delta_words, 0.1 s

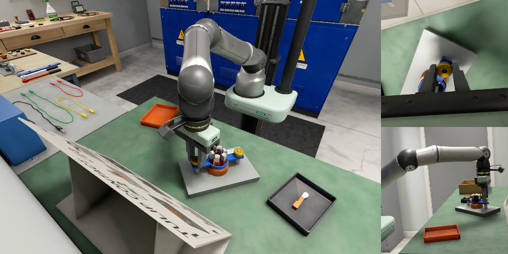R 6 408 378, 0 100 0, -72 0 69, 27. Camera 486, -1 62 79, 100 2 0

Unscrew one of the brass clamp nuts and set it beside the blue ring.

R right 0 ccw 4 open 15
